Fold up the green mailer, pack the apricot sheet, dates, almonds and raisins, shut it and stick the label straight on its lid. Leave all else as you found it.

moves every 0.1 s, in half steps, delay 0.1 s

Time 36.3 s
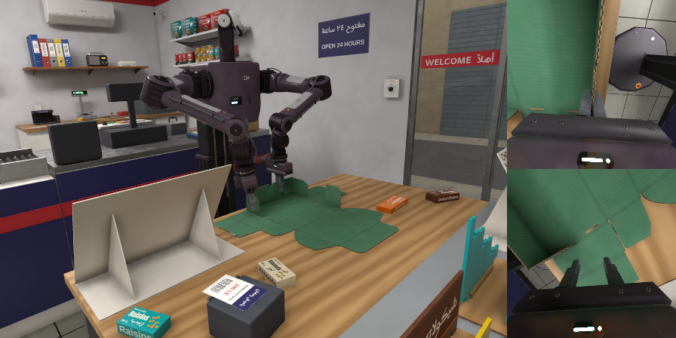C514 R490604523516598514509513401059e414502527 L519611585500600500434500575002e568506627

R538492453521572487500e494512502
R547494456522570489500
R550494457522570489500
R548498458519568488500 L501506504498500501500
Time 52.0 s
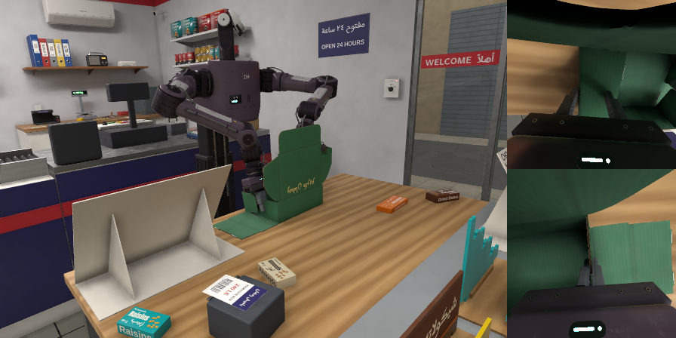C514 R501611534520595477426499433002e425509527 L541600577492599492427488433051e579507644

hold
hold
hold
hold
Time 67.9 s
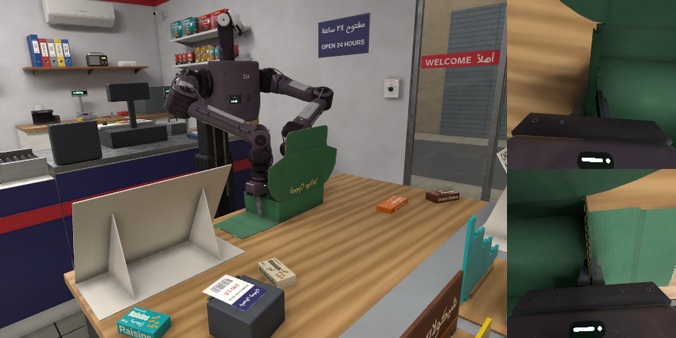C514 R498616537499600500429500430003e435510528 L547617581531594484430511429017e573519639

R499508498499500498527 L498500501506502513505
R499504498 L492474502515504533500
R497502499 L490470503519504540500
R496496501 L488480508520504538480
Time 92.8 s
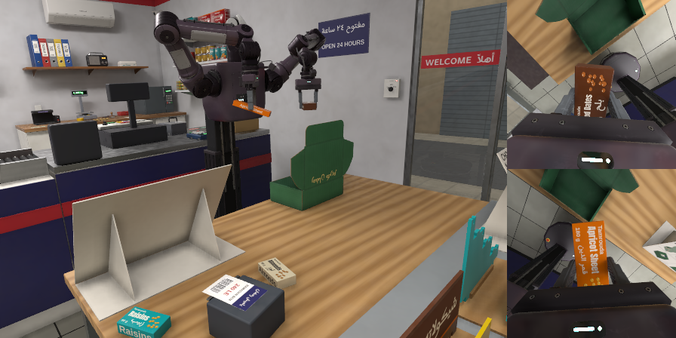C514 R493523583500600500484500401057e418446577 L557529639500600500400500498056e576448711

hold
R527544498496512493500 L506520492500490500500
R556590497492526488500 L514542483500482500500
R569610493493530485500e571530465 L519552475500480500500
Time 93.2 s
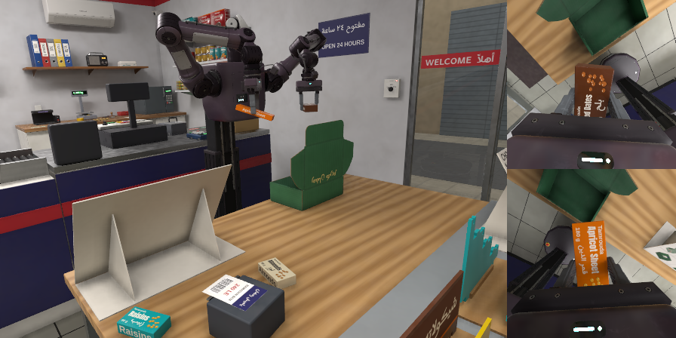C514 R499533582504600496475498403057e424449573 L559534637500600501400500491056e577450708

R570610491493530483500e575532470 L519554475500478500500
R569606493491532484500e579538471 L518552478497478499500
R566606496490532482500 L514548479497480499500
R566606496490530482500e587574469 L514548479500480500500
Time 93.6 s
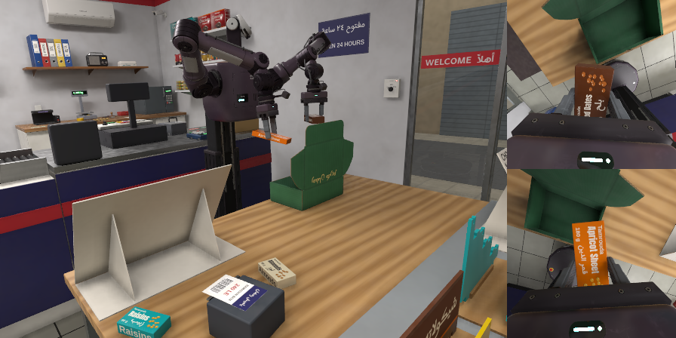C514 R513554579512599489455496411057e437454568 L563545631500600500403500477056e580453702

R565606494493530483500e579602465 L516550478500478500500
R566608490493530483500e572626469 L518550476498478501500
R562610491491528484500e566628482 L518550476500480500500e518540465
R552612492492522488500e553622494 L516550476499480498500e518544465
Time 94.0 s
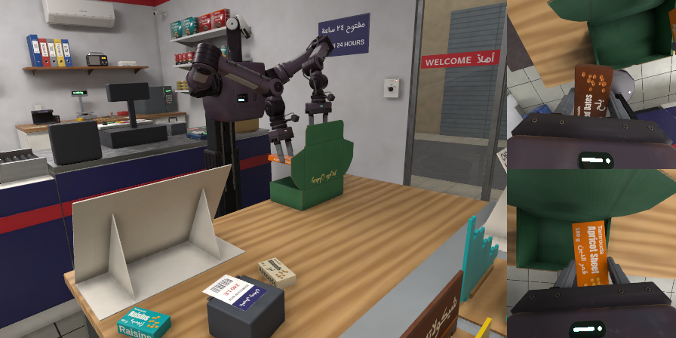C514 R528579577520596480436497423057e454475561 L567556626500600500408500461056e582458694

R542616493495516491500e538622501 L514550479499480498500
R528620495e526610509 L514548479498480501500e513546469
R515618495499504496500e517598514 L516548476498478501500e513550469
R507590496e504578513 L518550476499478498500e509544468
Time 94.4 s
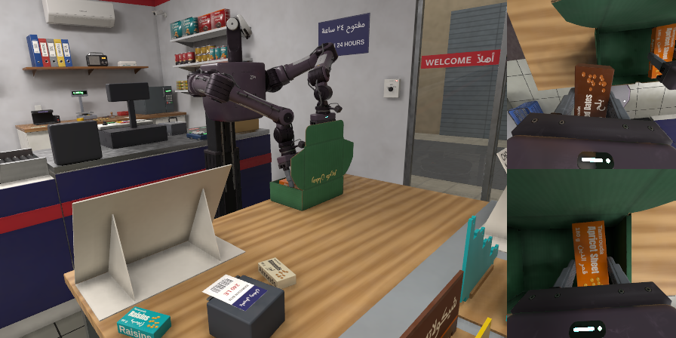C514 R537608575522594474428498430057e464505562 L572570620500600500416500445056e587470686

R499560498499500498516 L514546477499480498500e507544469
R498528501 L507526487e505530484
Le499508490
hold
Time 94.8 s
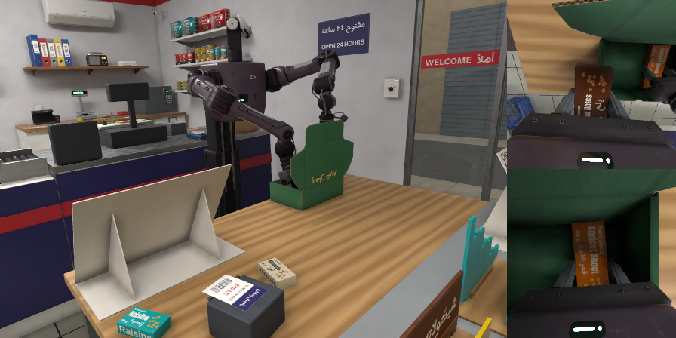C514 R537617575523594474428498430064e464511563 L574577616500600500422500438056e588476682

hold
L498498501
R498492501
R493448504
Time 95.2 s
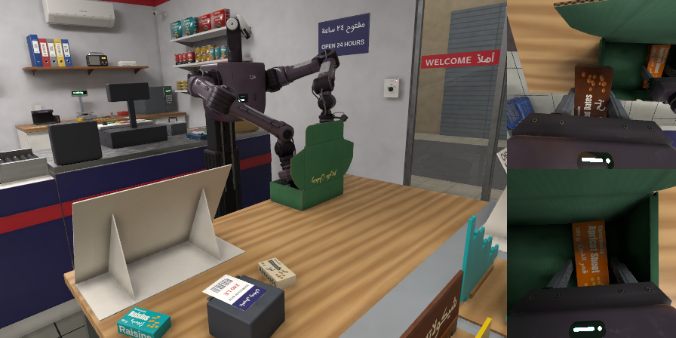C514 R537616575523594474428498430073e464511563 L574577616500600500421500438056e588475682

R487398504 L492500496
R479376500501496502500e473436481 L468518470
R471378494501492504500e466430479 L443538438
R457390476504486507500 L434550424
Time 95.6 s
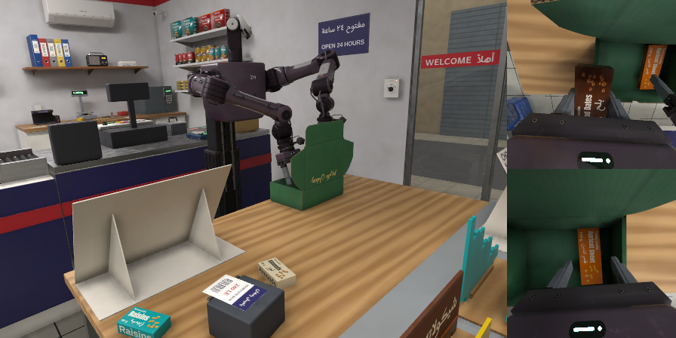C514 R534595576523594475430498429073e459502560 L570580612500600500421500438056e587477679

R441400460506476513500 L436556423
R432408450507470515500 L452572440e467570427
R428412449507468515500 L470590457
R427412454507466517500e421430504 L490602474
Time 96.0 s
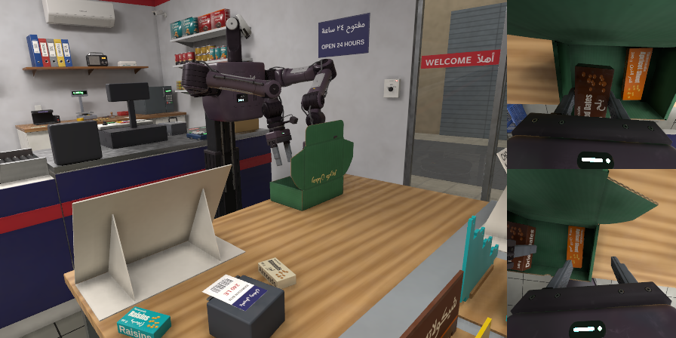C514 R521574566519597483444496417073e444490556 L558595596500600501421501438056e579488660

R427410462509466516511e436406518 L502602487e480586475
R434404496509466516500e449398531 L505582496e481572487
R439402534507466515500e463404537 L505558503498498501517
R444404562507470515500e473414540 L504528505
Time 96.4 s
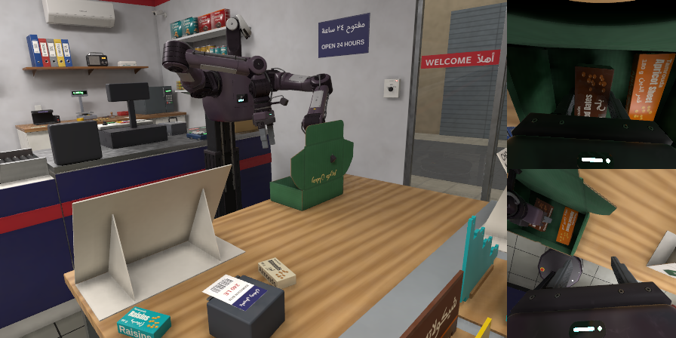C514 R506554562511599493468497405080e428471559 L557615593500600500421500438056e574504654

R451408578507474515500e481418546 L500496506
R455412583506474513500e483418553 L499446509
R457418578506474513500e484434549 L500398515
R474450550505484509500e494466529 L502378520500504500500
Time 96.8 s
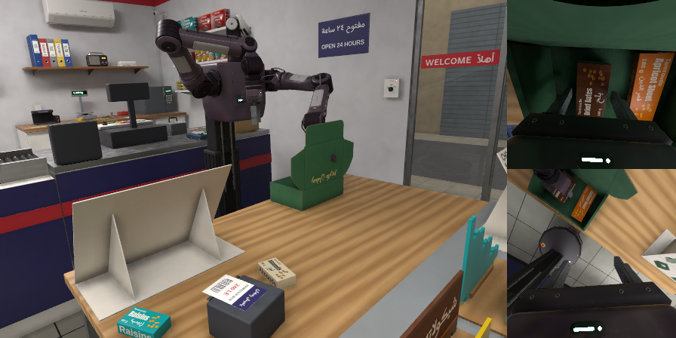C514 R495532580502600499491499400084e420450572 L557606594500600500422500437073e577499656

R492482521 L509380529500508500500
R499498504 L525390540502516499500
R500500500 L542400554502524499500
L554408565501530502500e528436577
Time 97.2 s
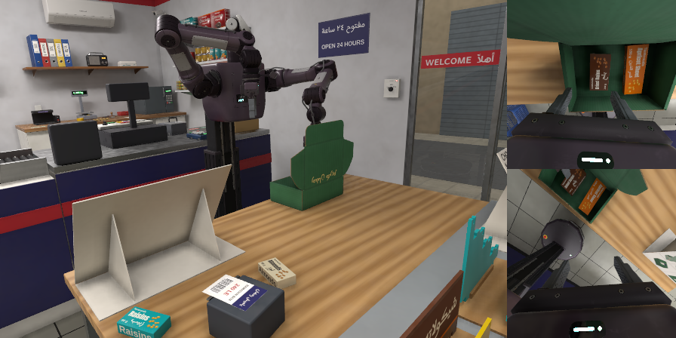C514 R494530582500600500493500400084e419449574 L562582602501600500415500447073e584485668

L558412572501534502500e521436581
L557412574502534499500e510432581
L547410571502534499511e504438579
L517406568500534500500e492436574
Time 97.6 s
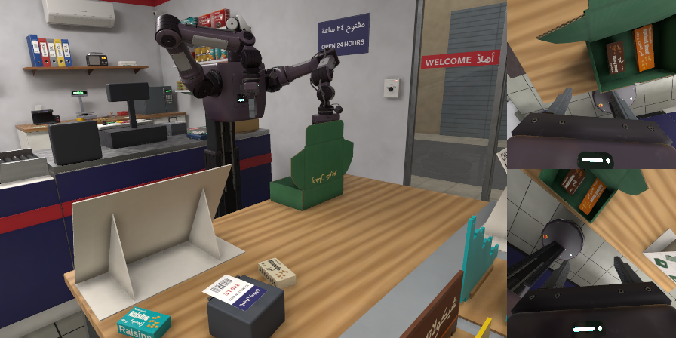C514 R494530582500600500493500400084e419449574 L575562618500600499404500471073e587471688

L485404565502534499500e482434569
L454406560502532499500e470430558
L434408556502528499500e464430551
L429410554502528499500e460438548
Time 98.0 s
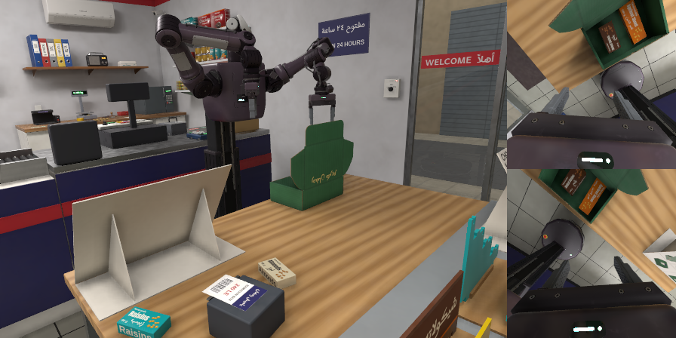C514 R494530582500600500493500400084e419449574 L569544629500600499400500492084e584459700

L434418550503526501500e456442547
L460450531503514501500e467462527
L485484511e487484504
hold
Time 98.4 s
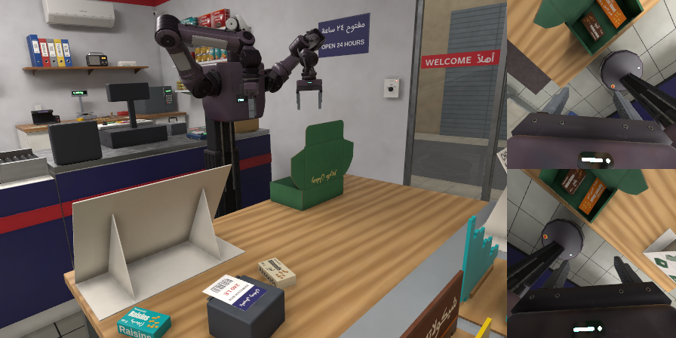C514 R493530582500600500493500400084e420449574 L558530638500600500400500507084e576448710

hold
hold
hold
R495496506
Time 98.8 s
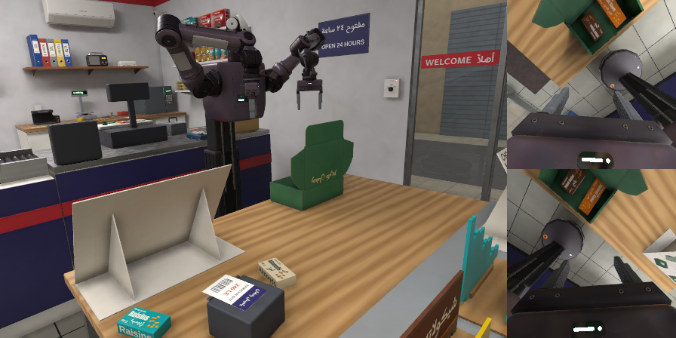C514 R494530582500600500493500400084e420449574 L558530638500600500400500507084e575448710

R498498507
hold
hold
hold
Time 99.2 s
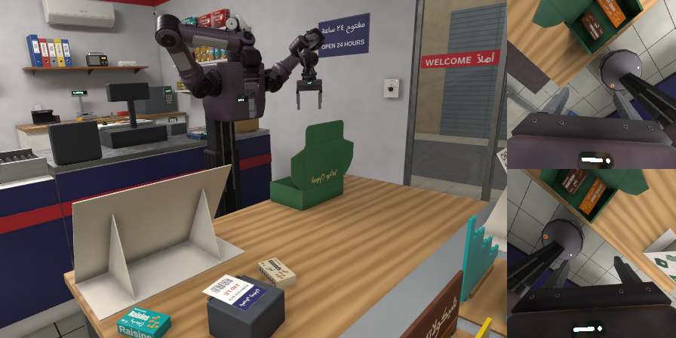C514 R494530583500600500493500400084e420449574 L558530638500600500400500506084e575447710

hold
R497498503 B501499500
B505496498
L498498501 B510491494
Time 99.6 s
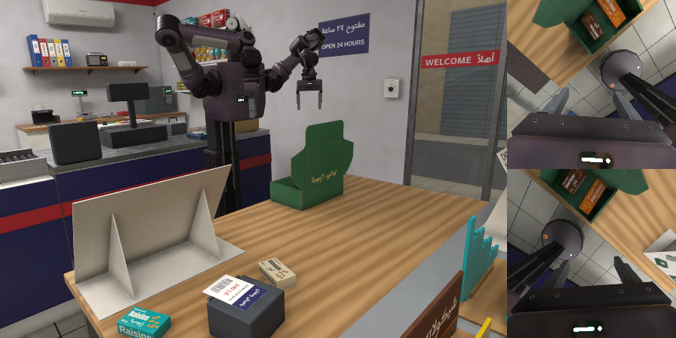C514 R494530582500600500493500400084e420449573 L558530638500600500400500507084e575447710

B517484491
B523479488
B529474485
B534469482
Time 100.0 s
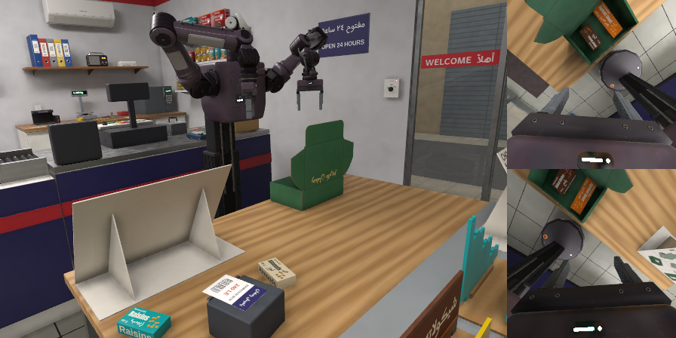C514 R490530571500600500490500401084e417449565 L556530624500600500400500510084e576447697

B538465480
B542462479
B545459477
B547456475
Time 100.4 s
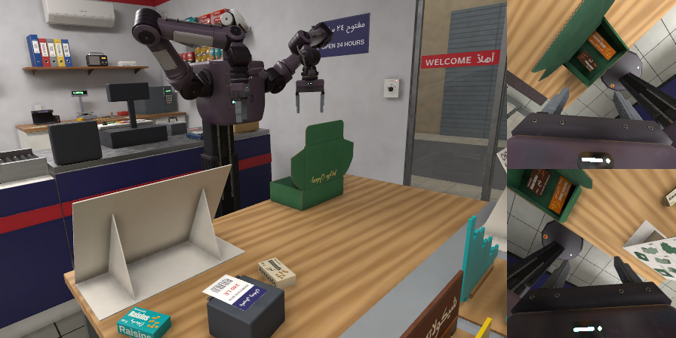C514 R483530545500600500483500401084e409449546 L552530594500600500401500516084e576447668

B549454474
B550454474
B550453474
B549454474
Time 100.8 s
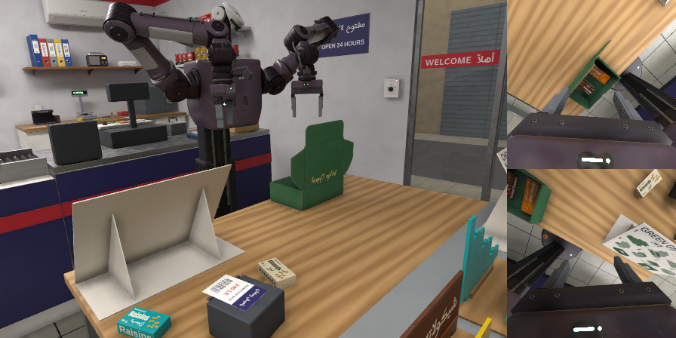C514 R470530514500600500476500403084e397449521 L543530557500600500403500524084e573447630

B548455474
B547457475
B544460477
B541463479
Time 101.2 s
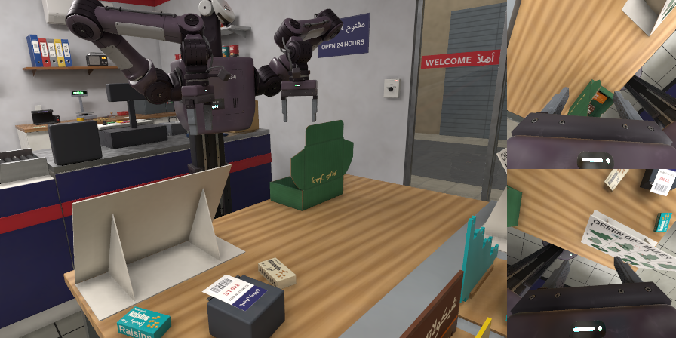C514 R455530485500600500468500405084e383449498 L531530522500600500405500531084e567447592

B536466481
B532471483
B527476486
B521481489
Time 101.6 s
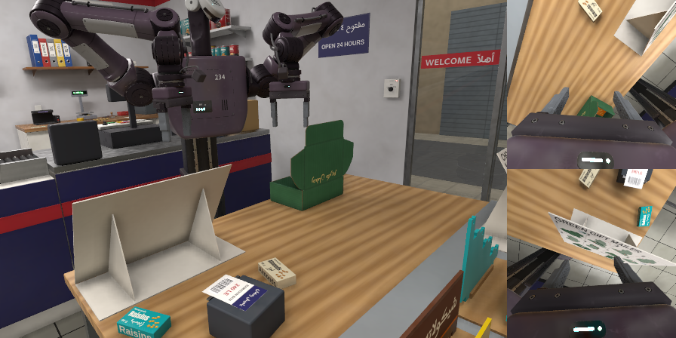C514 R442530463500600501462501407084e369449478 L520530495500600501407500537084e560447559

B515486492
B509492495
hold
hold
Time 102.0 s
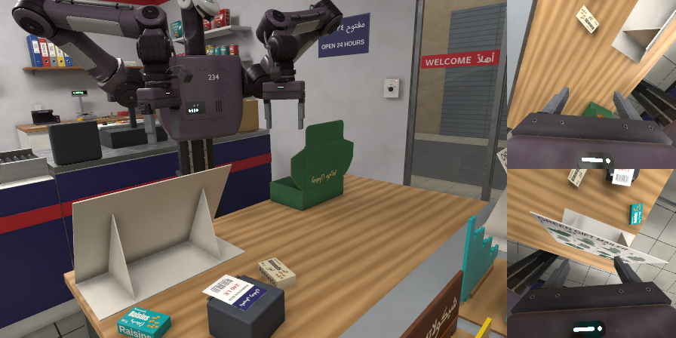C514 R438530457500600501461501408084e366449473 L517530488500600501408500539084e558447552

hold
hold
hold
hold
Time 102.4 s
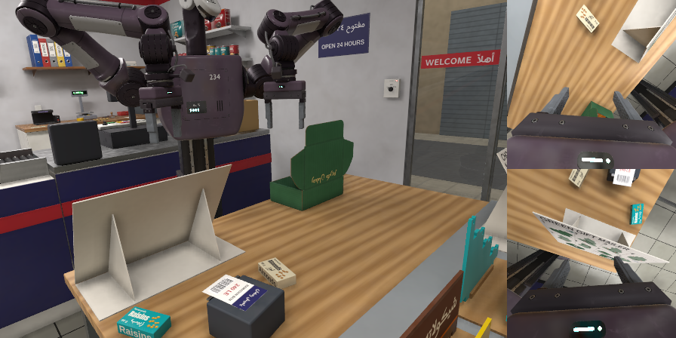C514 R439530458500600500461500408084e366449473 L518530489500600500408500539084e558447552

hold
hold
hold
hold
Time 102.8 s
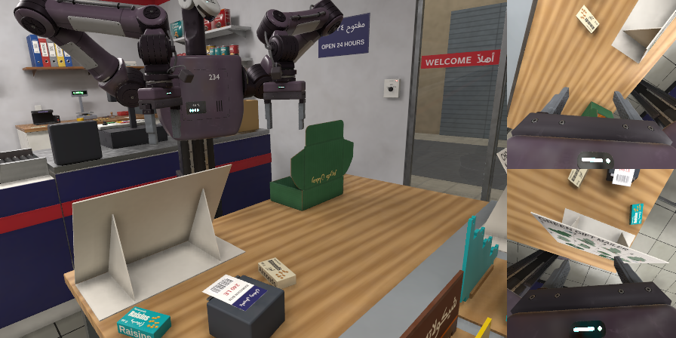C514 R439530458500600500461500408084e366449473 L517530489500600500408500539084e558447551

R497516449500500500497 L494538473500536500496
R493534395 L487578443500572500500
R492546373500498500500e532516469 L484594429500584500500
R490550373e539514469 L482592430500586500500e480528410
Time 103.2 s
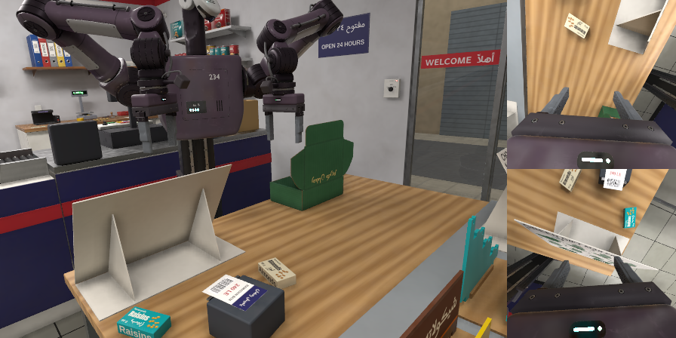C514 R438535444500600501461501408084e368451470 L516541481500600501426500568084e556449543

R490560388e541524464 L483588438498586501500e481538412
R493572404e538544455 L484586442498586501500e481550414
R494588420e532566448 L483588440498586501500e478560415
R495606430e530580449 L484590436498584501500e472564418
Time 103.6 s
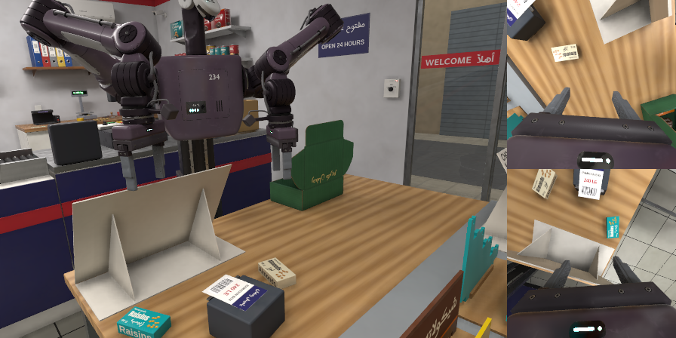C514 R436550419500600501462501408081e376456462 L512561466500600501483499599080e551456524

R496616440e529586453 L484590436498584501500e470570425
R498618446e529592459 L484590436498586501500e464570432
R497618451e534592466 L484590436498586501500e459576435
R498618453e540594473 L485590438498586501500e456586440
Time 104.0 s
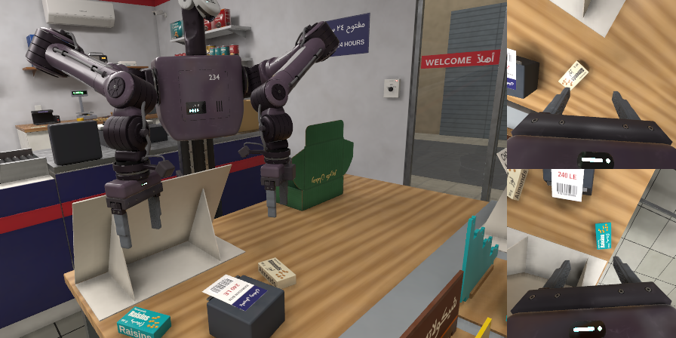C514 R435575405500600501462501408081e382475452 L508581452500600501546499589080e544470508

R498618453e552592478 L485590438498586501500e452592448
R499610456 L488584441498578501500e451588457
R500568475497498499500 L493550464498548501500e463556474
L498516492498518501500e487522492
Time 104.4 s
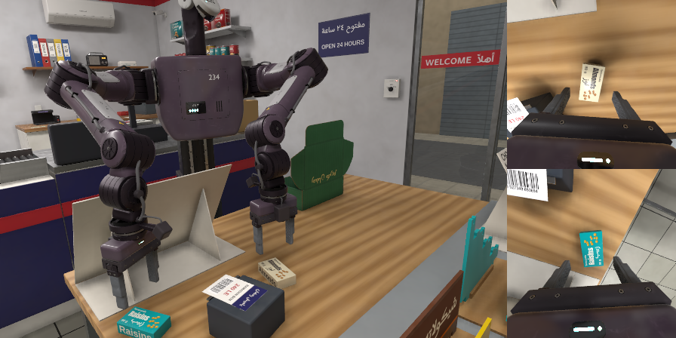C514 R434601394500600501462501407081e392495447 L505601437500600501589500546080e533491496

hold
hold
hold
hold
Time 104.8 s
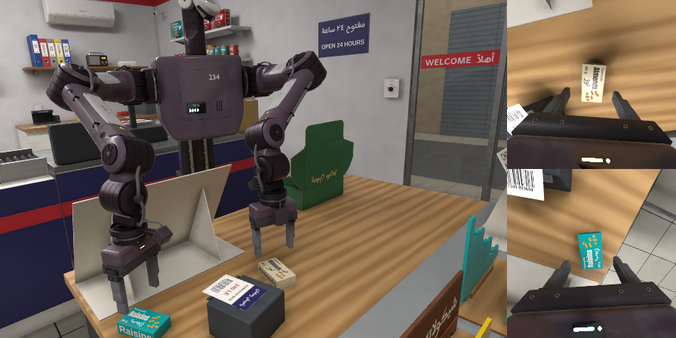C514 R434600395500600500462500407081e392495447 L505600438500600500590500544080e533491496

R502502499 L502500499
R504502499 L506500498
hold
hold
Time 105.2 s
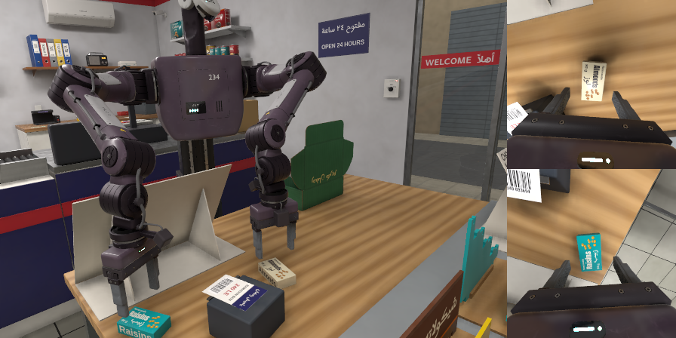C514 R434601394500600500462500407081e393495447 L506601437500600500589500545080e533491496

hold
R501498502 L501500504
R501502502 L501502504
R499536504e518536498 L503536503500498500500
R500576506e528566504 L504578505e487570492
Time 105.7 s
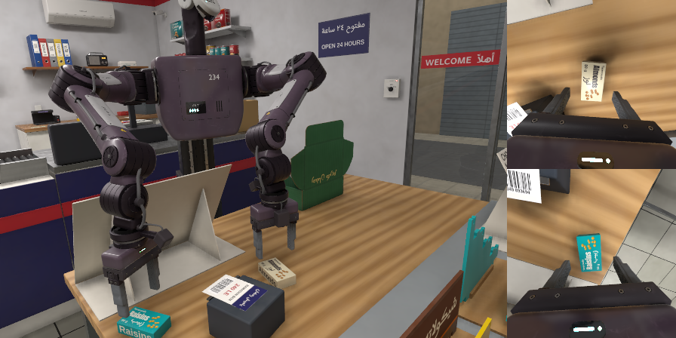C514 R434602394500600500462500407081e394498447 L506602437500600500589500545080e532493495

R500584506 L502584506500498500500e484578495
R501562504500502500500 L504564505e482558495
R499530503 L501532504e487534498
hold
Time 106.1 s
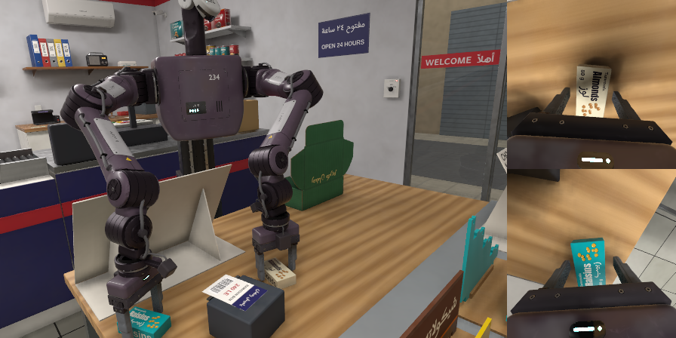C514 R434617394500600500462500408081e398507448 L506617437500600501589500546080e530504495

hold
R501496504500500500469 L501498504500500500470
R501498504
hold
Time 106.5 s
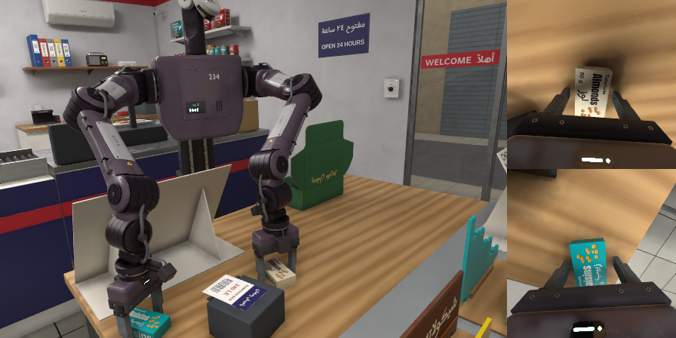C514 R434618394501600500462500408081e399508448 L506618438500600500589500546080e530506495

hold
hold
hold
hold
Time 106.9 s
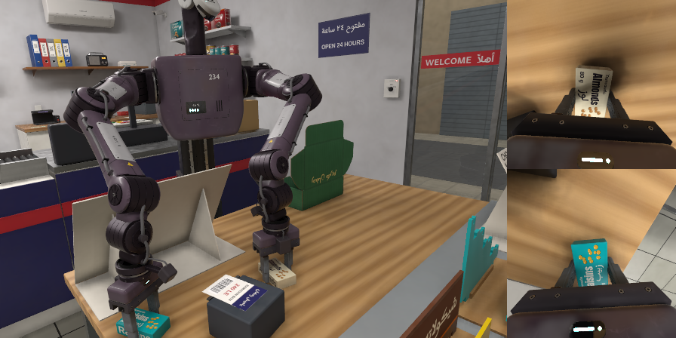C514 R434619394500600500462500408054e399508448 L506619438500600500589500546054e530506495

hold
L501496504500500500496
hold
R499494504
R498492507 L499498503
hold
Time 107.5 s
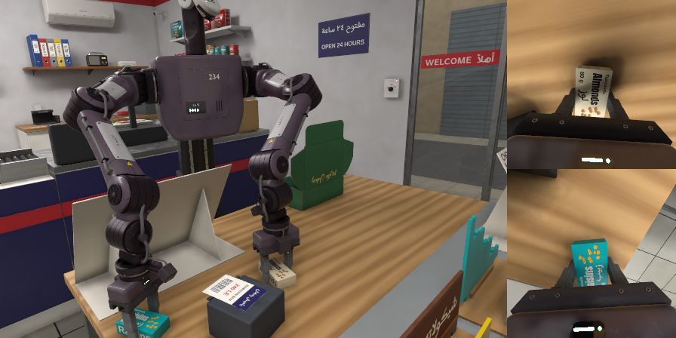C514 R434618394500600500462500408054e398508448 L506618438500600500589500546054e530506495

hold
hold
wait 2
R501458504 L501460504
R500416506 L502420508500496500500
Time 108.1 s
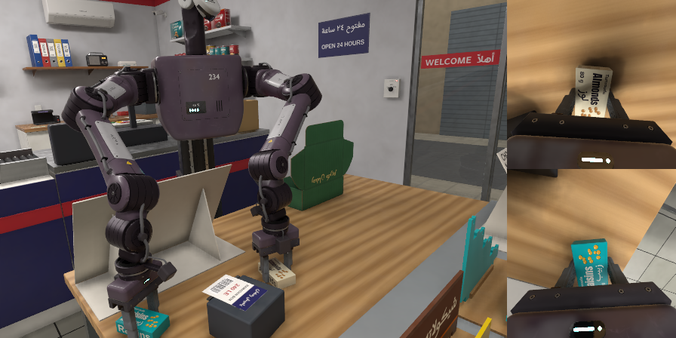C514 R434618395500600500462500408054e398508448 L506618438500600500589500546054e530506495

R500388521 L508398531500470500500
R502380539 L512398559500442500500
R504372545e456428507 L516396571500430500500
R504372545 L518396570500428500500e562456550
